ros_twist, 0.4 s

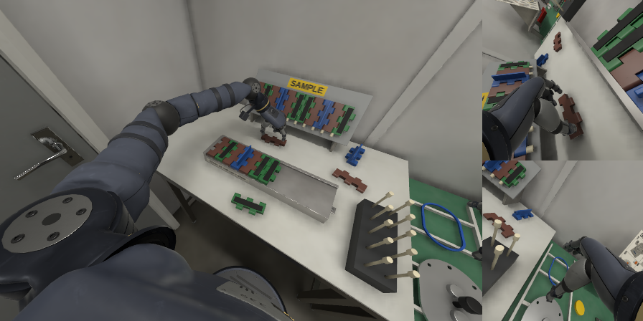R 477 -377 142, 26 0 -97, 97 0 26, 96, tips 15 -12 123, 21 106 124, 4 106 125, -13 107 122, -28 104 102. L 652 170 56, 21 1 -98, -4 100 0, 52, tips 15 -1 125, 15 -92 125, 7 -44 74, -10 -41 66, -21 -39 60. Base. Head 29 50. Camera 118 37 520, 57 31 -76, 48 -88 0

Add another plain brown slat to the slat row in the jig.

right_twist: {linear: {x: 0.000, y: 0.000, z: 0.000}, angular: {x: 0.00, y: 0.00, z: 0.00}}
right_gripper: {position: 0.096}
right_thumb: {thumb_x: 0.000, thumb_y: 0.000, thumb_z: 0.000}
right_index: {index_x: 0.000, index_y: 0.000, index_z: 0.000}
right_middle: {middle_x: 0.000, middle_y: 0.000, middle_z: 0.000}
right_ring: {ring_x: 0.000, ring_y: 0.000, ring_z: 0.000}
right_little: {little_x: 0.000, little_y: 0.000, little_z: 0.000}
left_twist: {linear: {x: 0.001, y: 0.000, z: -0.023}, angular: {x: 0.00, y: 0.00, z: 0.00}}
left_gripper: {position: 0.052}
left_thumb: {thumb_x: 0.000, thumb_y: 0.000, thumb_z: 0.000}
left_index: {index_x: 0.000, index_y: 0.000, index_z: 0.000}
left_middle: {middle_x: 0.000, middle_y: 0.000, middle_z: 0.000}
left_ring: {ring_x: 0.000, ring_y: 0.000, ring_z: 0.000}
left_little: {little_x: 0.000, little_y: 0.000, little_z: 0.000}
cmd_vel: {linear: {x: 0.000, y: 0.000}, angular: {z: 0.000}}
head: {pan: 0.00, tilt: 0.00}
